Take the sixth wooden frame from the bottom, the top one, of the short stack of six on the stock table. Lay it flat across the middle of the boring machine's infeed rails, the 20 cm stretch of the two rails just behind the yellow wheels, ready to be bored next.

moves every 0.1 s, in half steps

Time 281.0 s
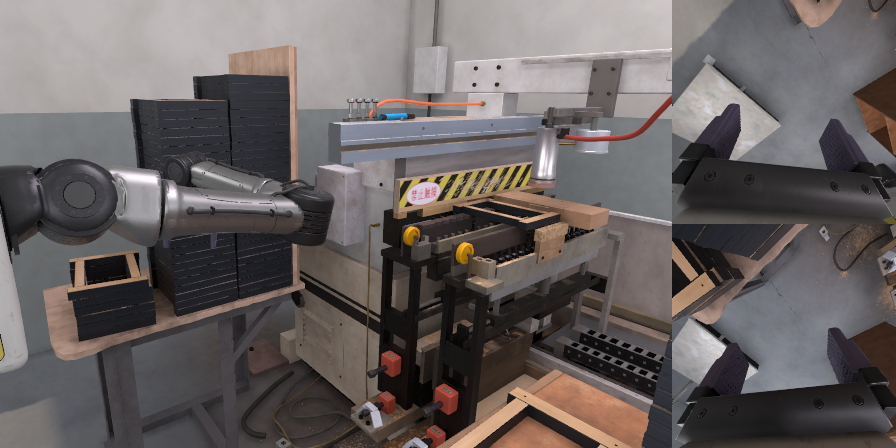C516 R414586504492599511598506519094e485553455 L314571453511599508598491485094e250539395

hold
B500504499
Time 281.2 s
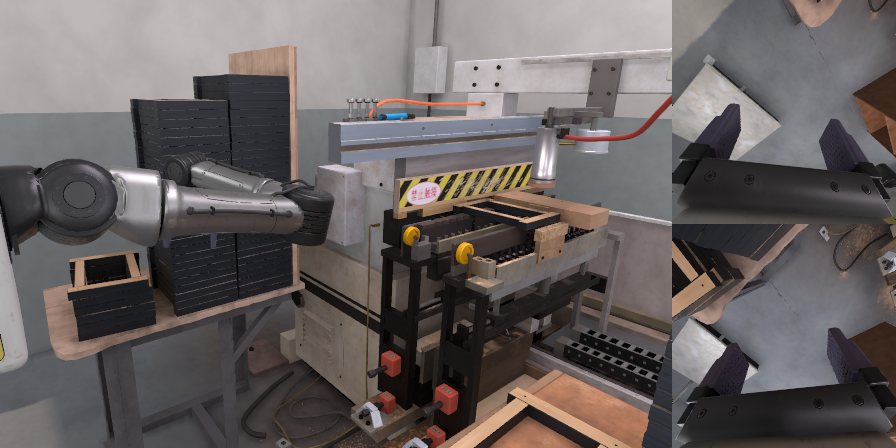C516 R414585504492599511598506519094e485553455 L315571453511599508598491485094e250539395

B500514498
B500527496
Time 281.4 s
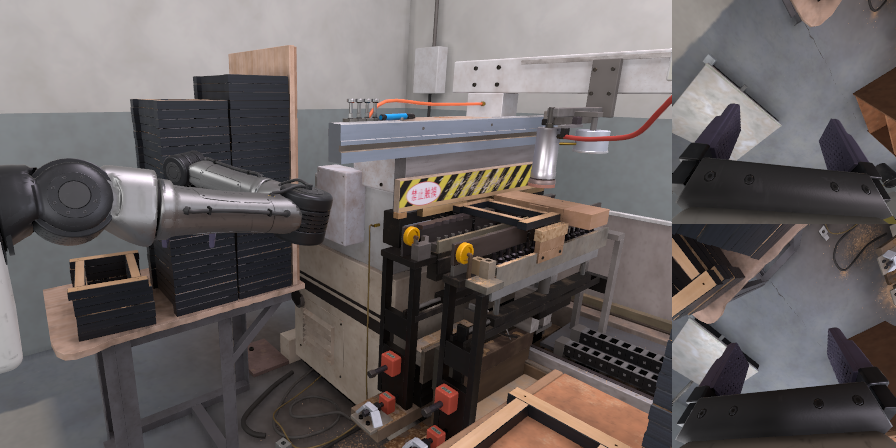C516 R413585503492599512598505518094e484553453 L313571452511599508598490484094e249539394

B500539494
B500550492
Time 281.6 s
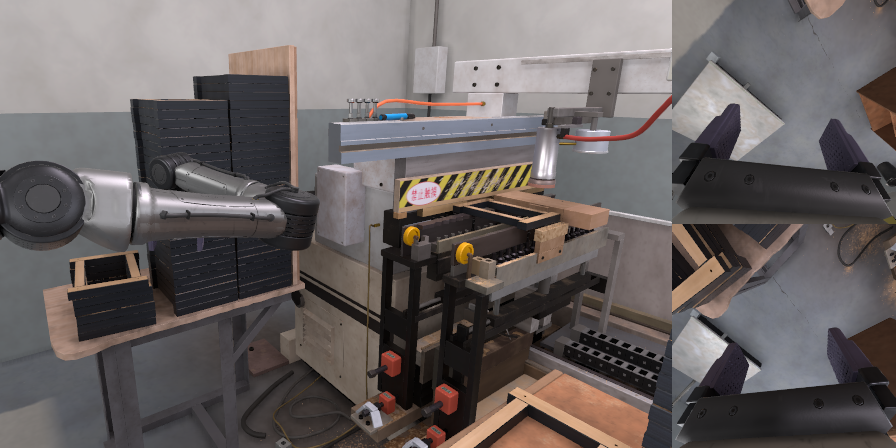C516 R406585496492599512598506517094e478553447 L306571446511599508598491483094e242539390

B499557491
B498561490
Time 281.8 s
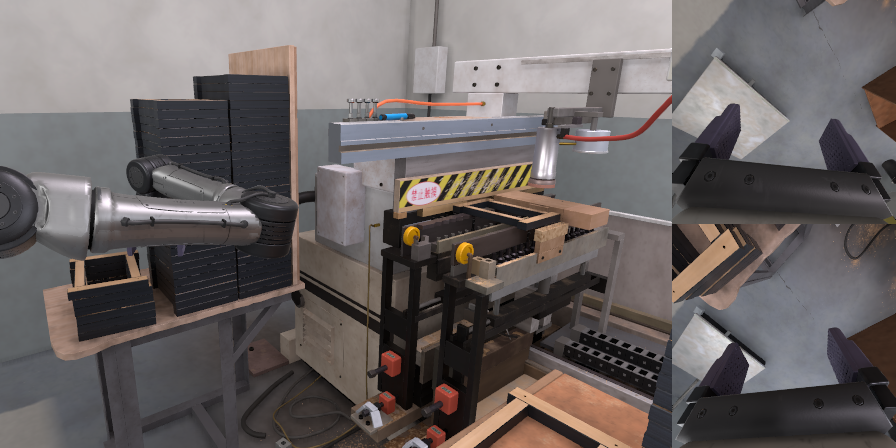C516 R398585488492599512599506516094e470553438 L296571439511599508598491482094e233539384

B499562489
B499560490
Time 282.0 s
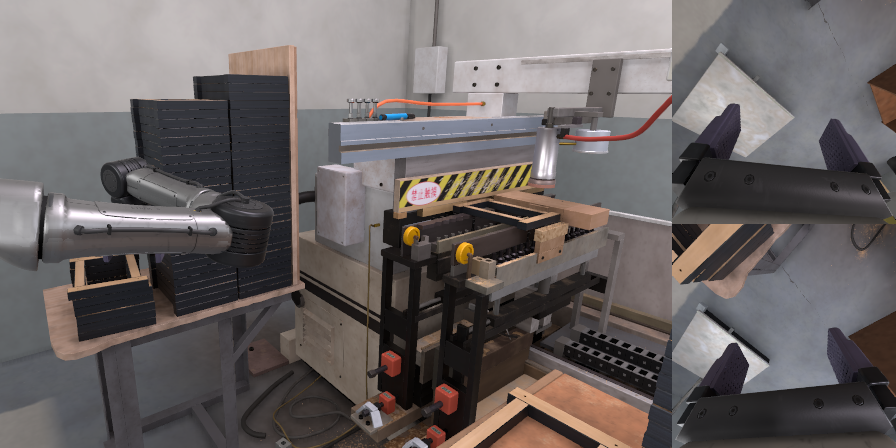C516 R389586478492599512599506514094e460553428 L287571431511599508598491480094e223539378

B497554491
B497546493
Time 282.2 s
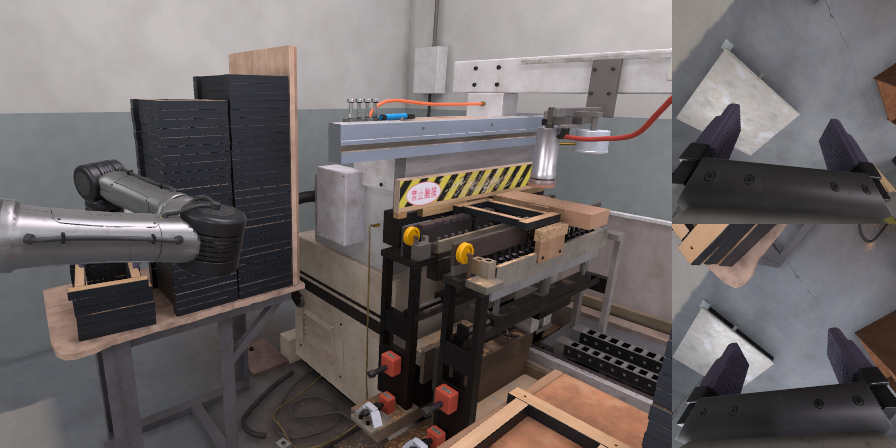C516 R381586470492599512599506513094e452553419 L278571425511599508597491479094e214539372

B498535494
B499522496
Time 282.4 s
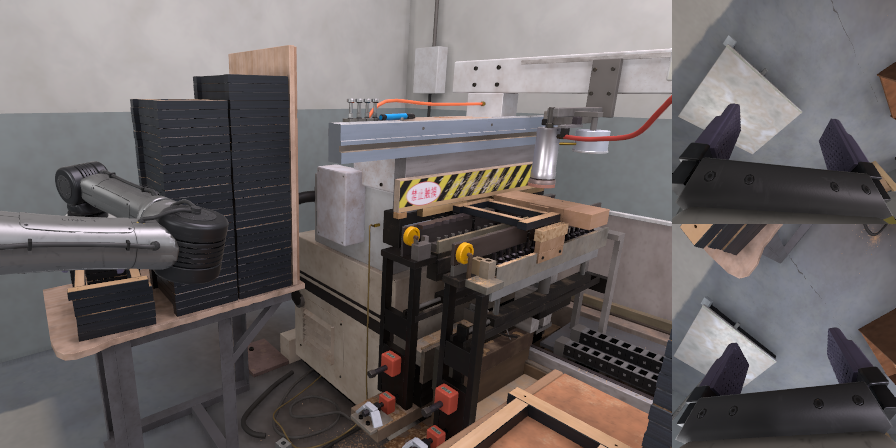C516 R377586465493599512599506512094e446553413 L274571421511599507597491478094e207539368

B500509498
hold
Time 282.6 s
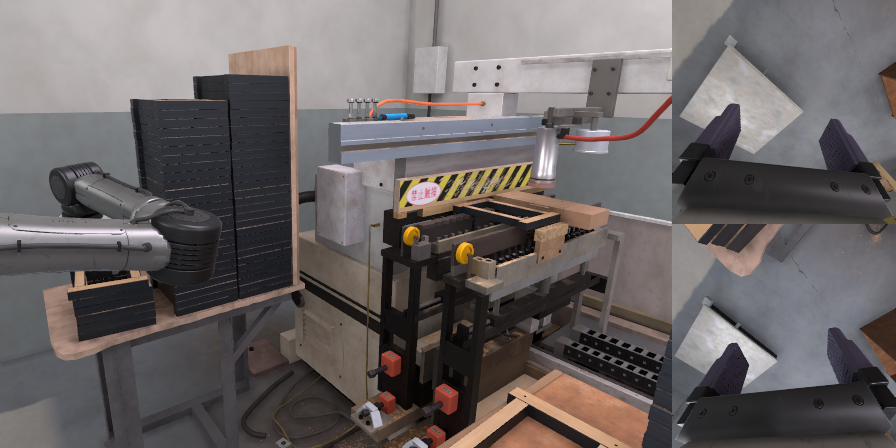C516 R376586465493599512599506512094e444553411 L273571421511599508597491478094e205539367

hold
hold
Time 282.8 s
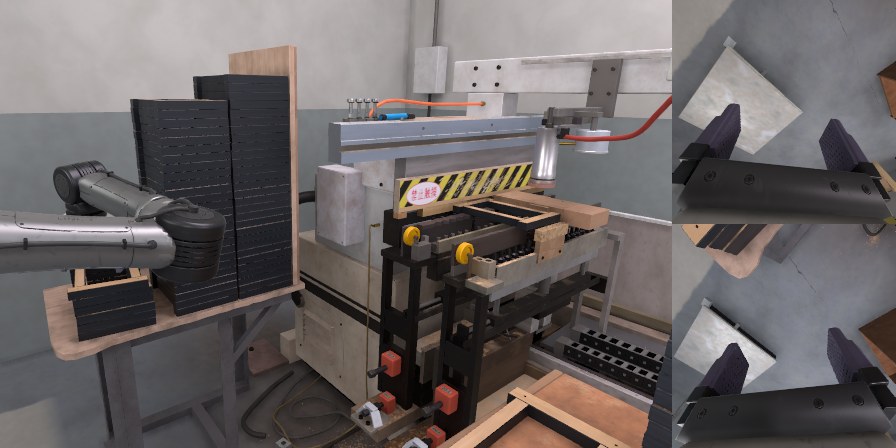C516 R377585466493599512599506512094e444553411 L274571421511599508597491478094e206539367

hold
hold
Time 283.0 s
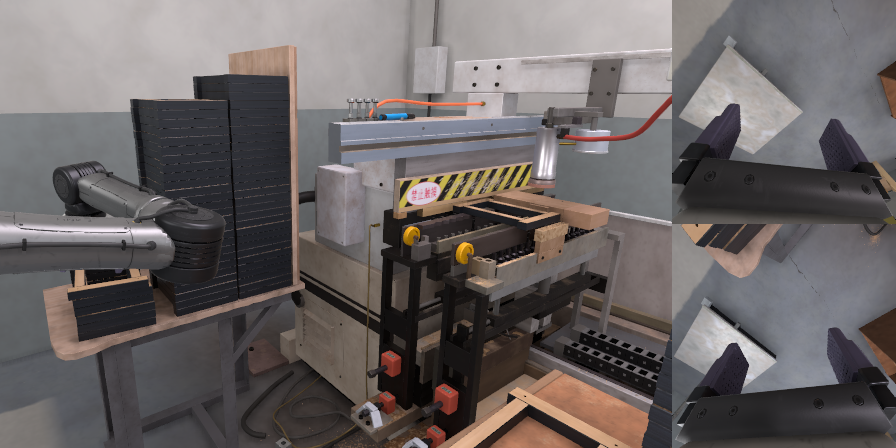C516 R377586465493599512599506512094e445553411 L274571421511599507597491478094e206539367

hold
hold
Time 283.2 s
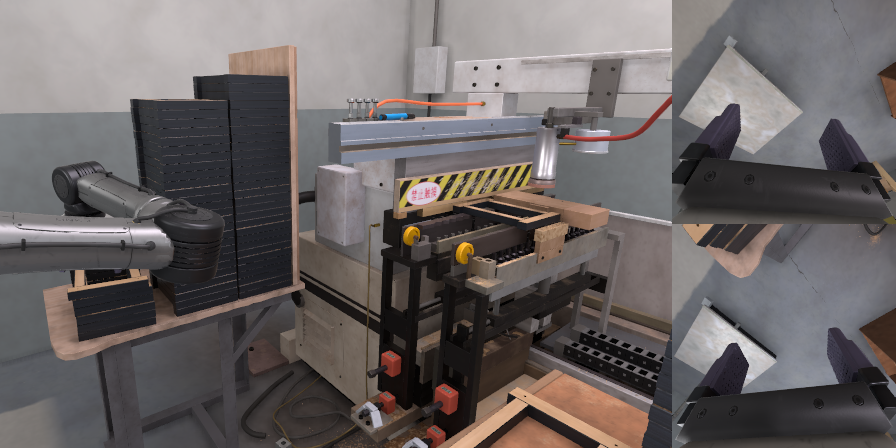C516 R377586466493599512599506512094e444553411 L274571421511599508597491478094e206539367

R489504522499512497500
R479510543500526496500
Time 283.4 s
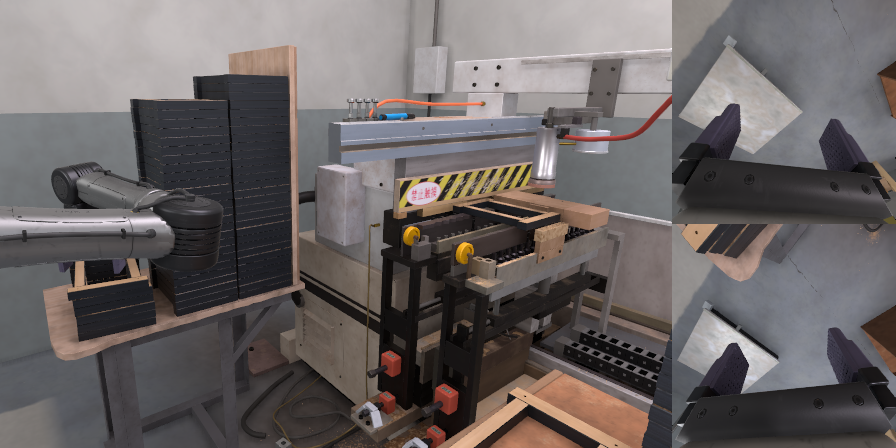C516 R375587468495599512600504506094e444549413 L274571420511599507597491478094e206539367

R477510558501538494500e464352560
R476510560502548492500e440346564
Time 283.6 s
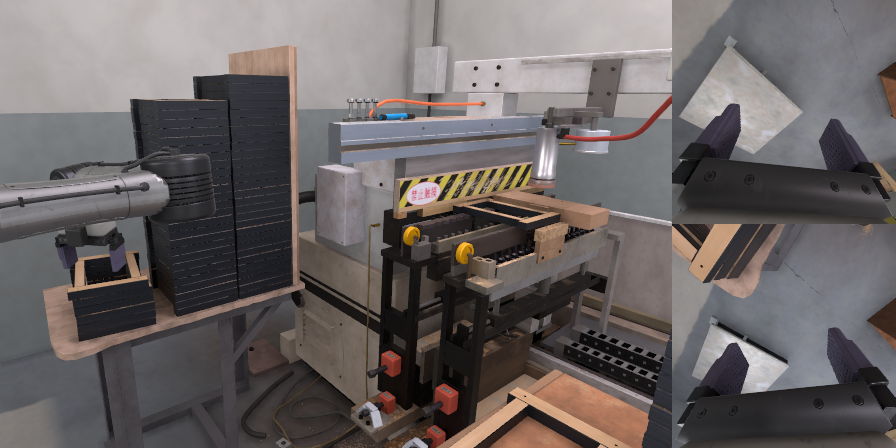C516 R373588475500599513600502490094e440534420 L274571421511599508597491478094e206539367

R472516562503556490500e410364572
R467520566506564490500
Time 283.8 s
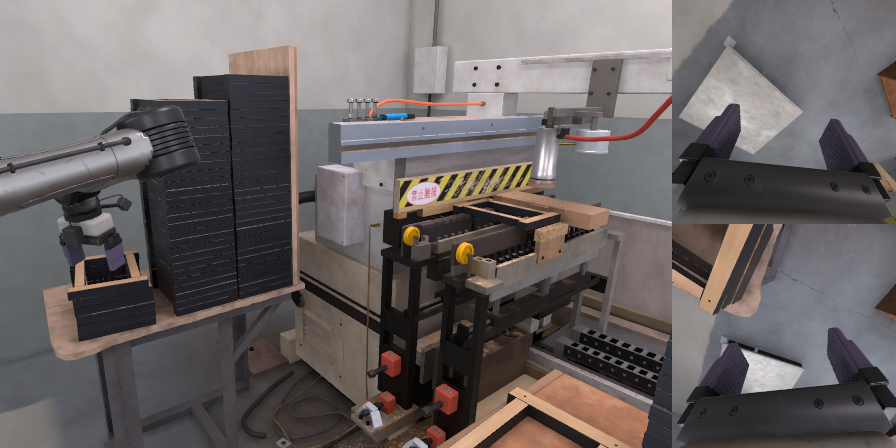C516 R370590482507599513595498468094e431518427 L274571421511599507597491478094e206539367

R464524572508566491500
R464526572511566490500
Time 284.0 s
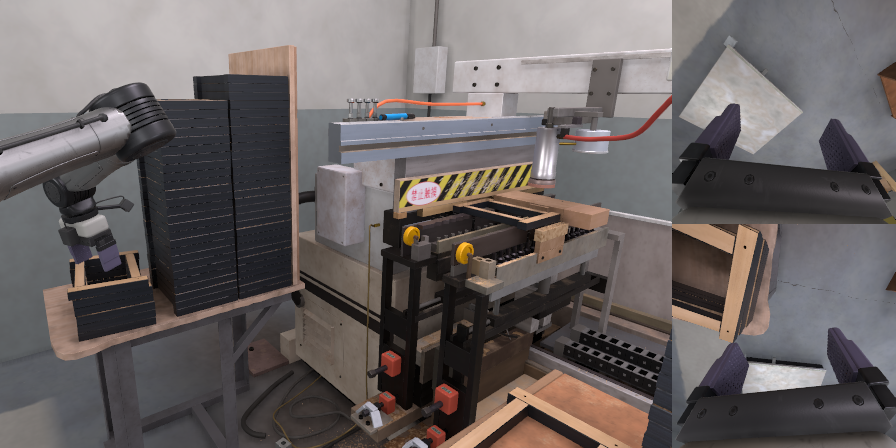C516 R366593490514598514584496445094e419511435 L273571421511599507597491478094e206539367

R467530571513566489500
R468534569517564491500
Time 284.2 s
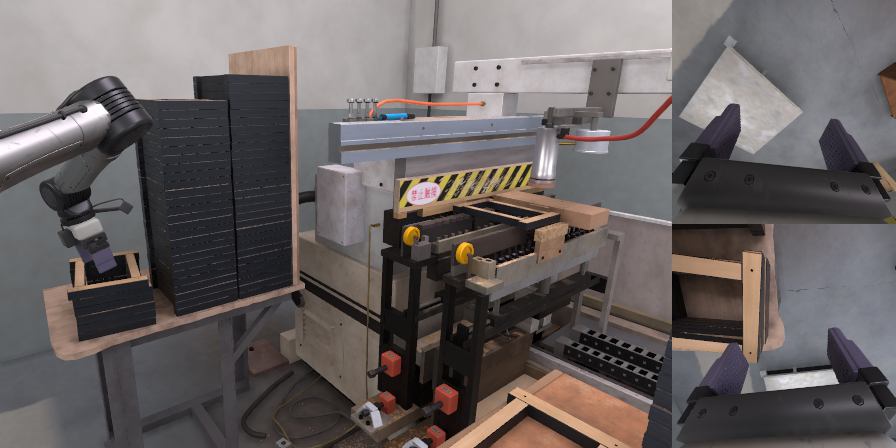C516 R363596497521597514567496426094e407509442 L274571421511599507597491478094e206539367

R470536561516552493500
R473532552510536495500
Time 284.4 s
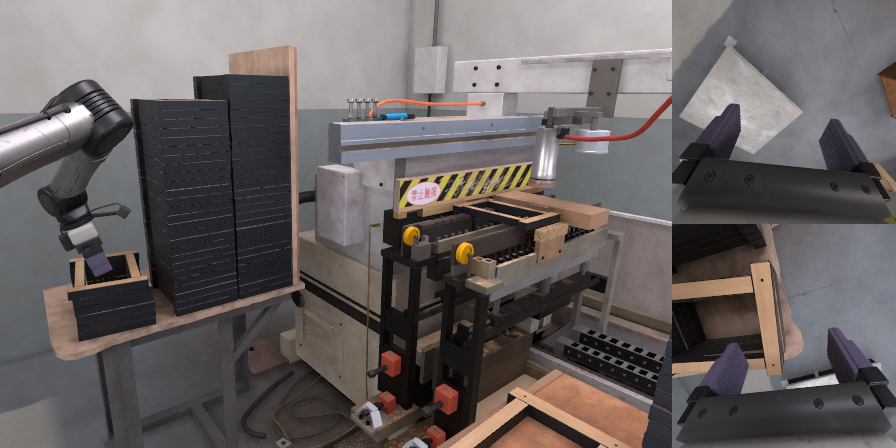C516 R359600504527595515553499415094e396510447 L273571421511599507597491478094e206539367

R483524536507520497500
R494512517
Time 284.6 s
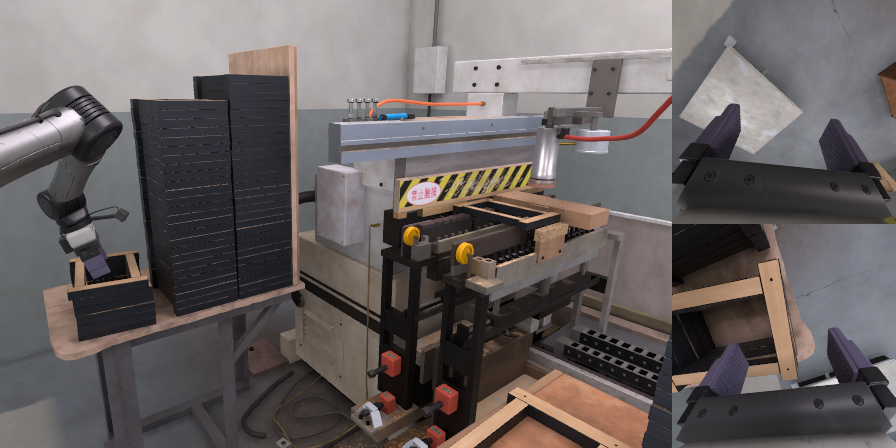C516 R358602507528595515548500412094e390512449 L273571421511599507597491478094e206539367

hold
hold
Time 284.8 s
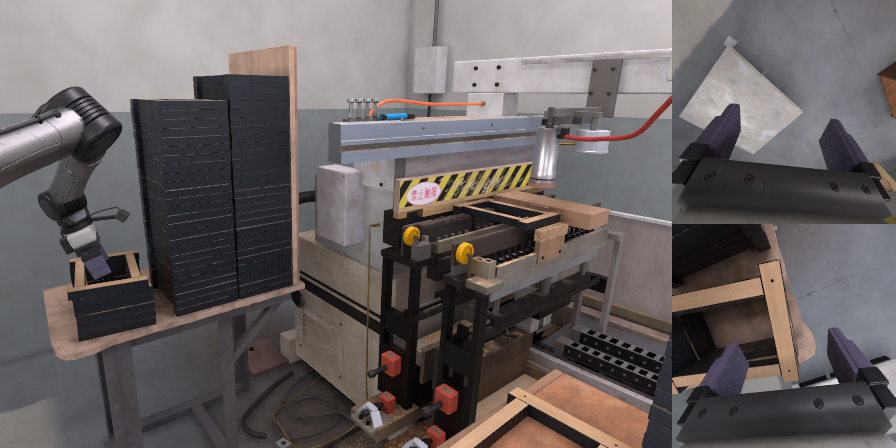C516 R358602507528595515548500412094e390513449 L274571421511599507597491478094e206539367

hold
hold
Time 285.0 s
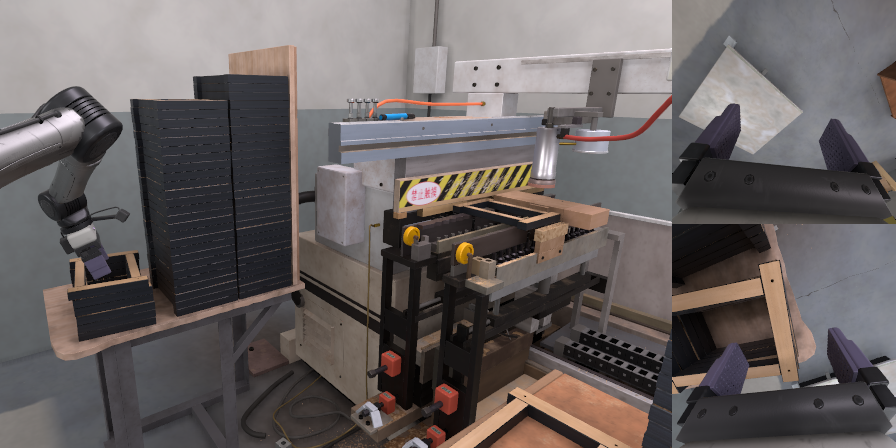C516 R358602507528595515548500412094e390513449 L274571421511599508597491478094e206539367

R503520507498500503462
R507542511496500507500e489520507
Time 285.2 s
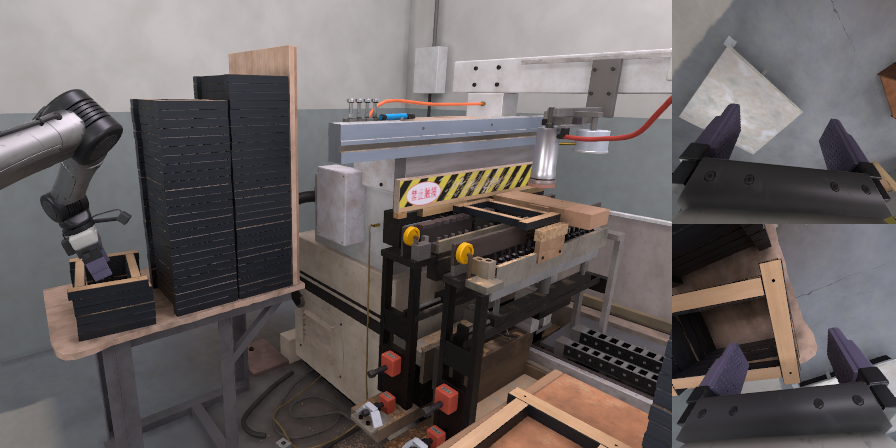C516 R358605508526595514548500412094e390514450 L274571421511599508597491478094e206539367

R511554509496500507500e462506510
R508552507e428488510
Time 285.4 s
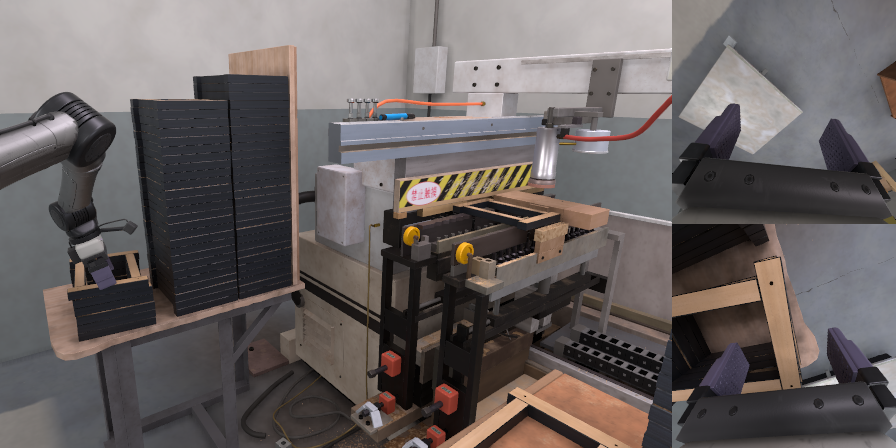C516 R360611509524596513548500412089e386515451 L274571421511599507597491478094e206539367

R506542501499500502500e409480508
R507524504500500500500e410478502
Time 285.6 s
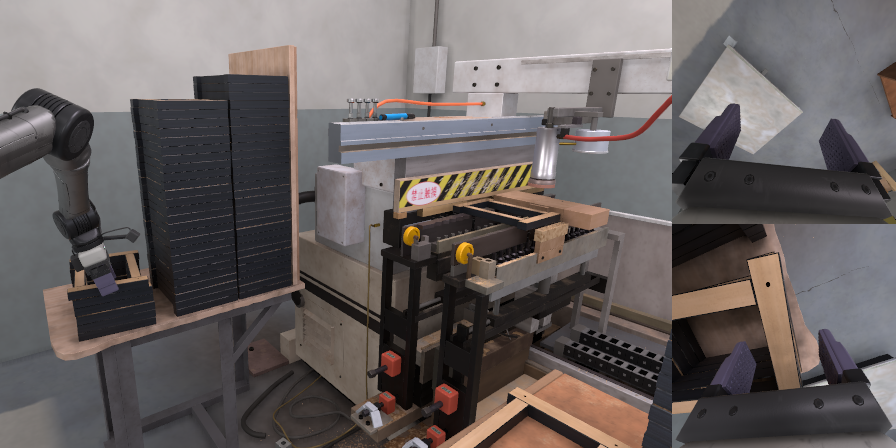C516 R360616509524596513548500412071e376513452 L273571421511599507597491478094e206539367

R508508507503500499500e444486499
hold
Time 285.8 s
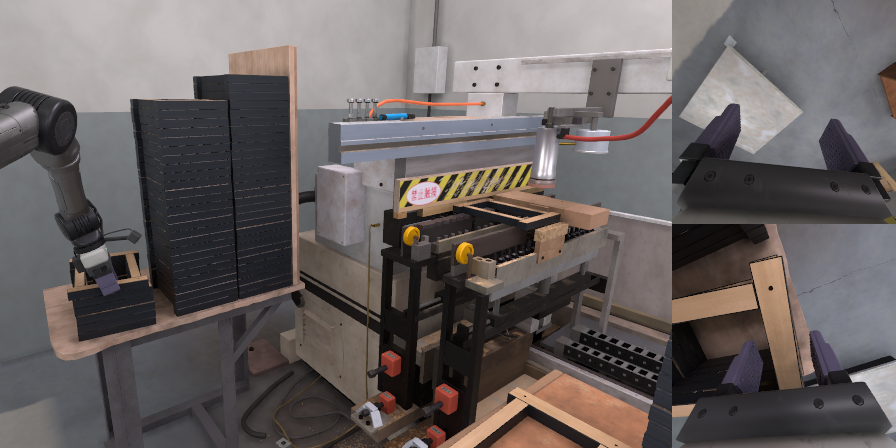C516 R361616510524596514548501412056e369511452 L273571421511599508597491478094e206539367

hold
R501500498500500500460
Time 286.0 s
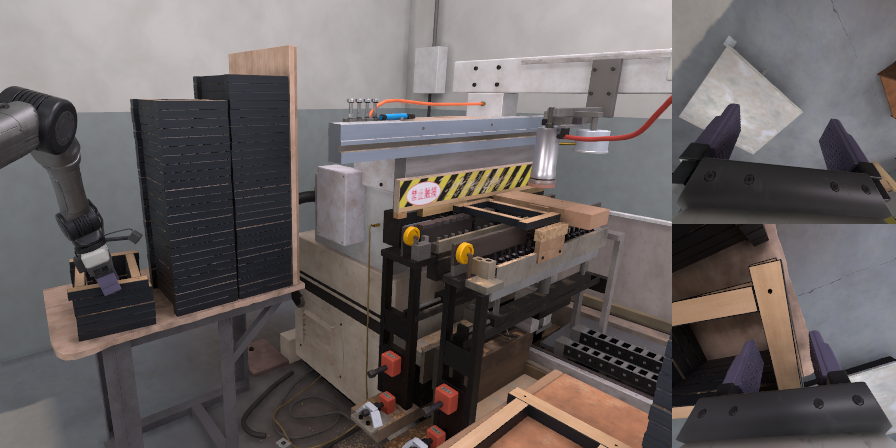C516 R361616510524596514548501412056e369511452 L274571421511599507597491478094e206539367

R498500499500500500460
R498500499500500500460
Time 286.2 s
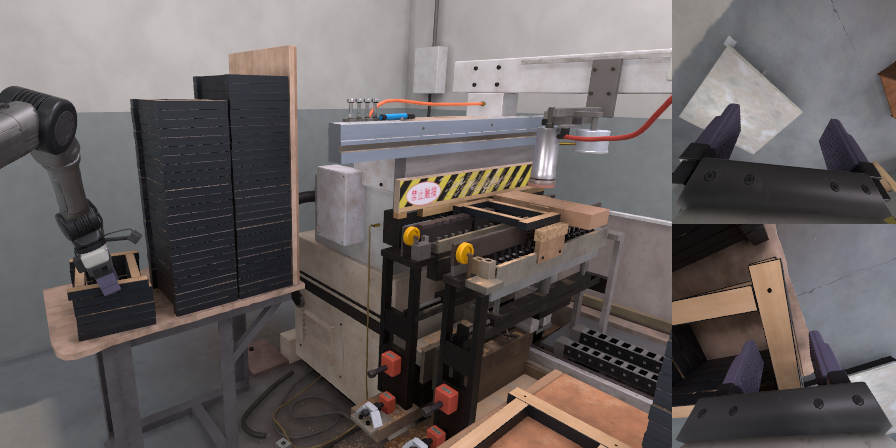C516 R361616510524596514548501412056e369511452 L274571421511599507597491478094e206539367

hold
hold
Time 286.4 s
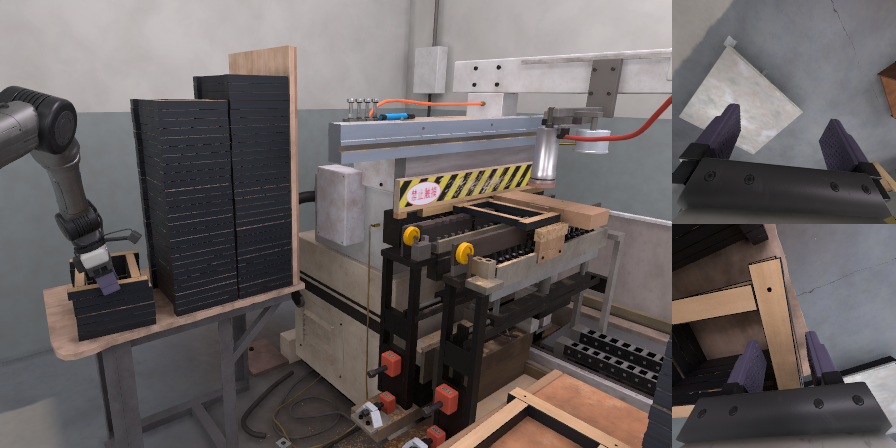C516 R361616510524596514548501412045e369511452 L274571421511599507597491478094e206539367

R500500500500500500460
R500500500500500500460
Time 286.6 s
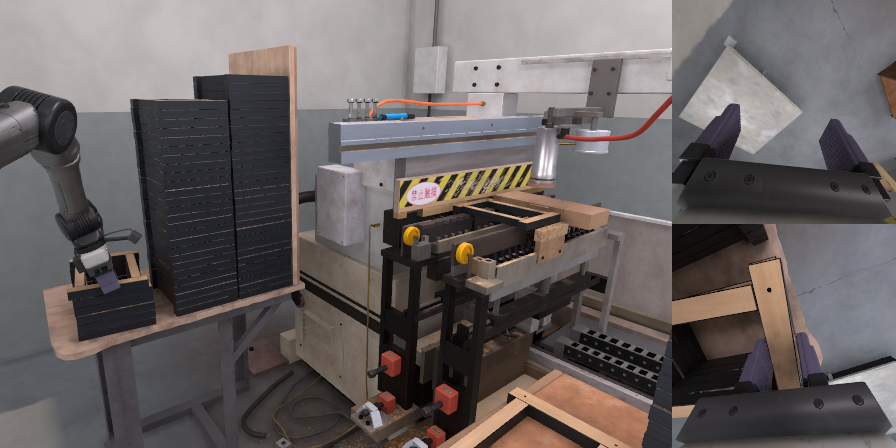C516 R361616510524596514548501412028e369511452 L274571421511599507597491478094e206539367

hold
R500500500
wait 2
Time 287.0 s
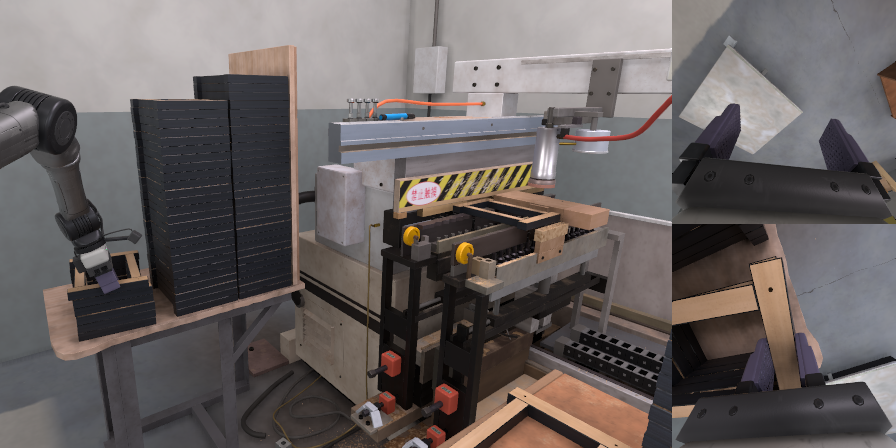C516 R361616510524596514548501412028e369511452 L274571421511599507597491478094e206539367

hold
hold
R501482498e513490498
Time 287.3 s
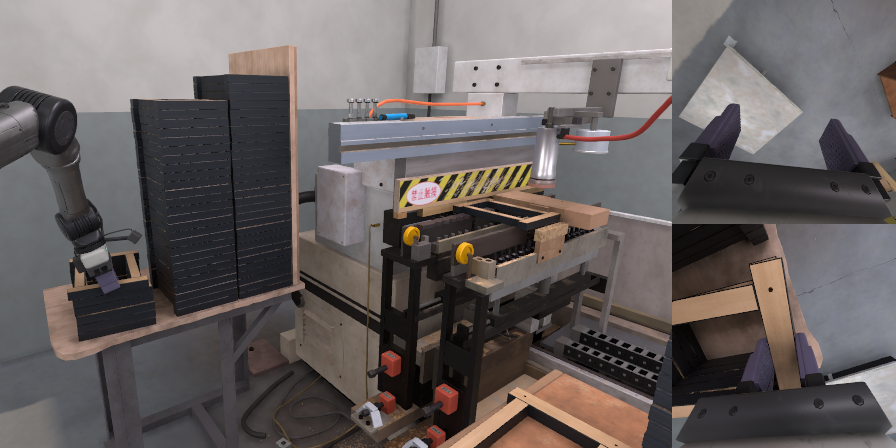C516 R361616510524596514548500412028e369511452 L274571421511599507597491478094e206539367

R503460495e528474491
R512440484e550454483
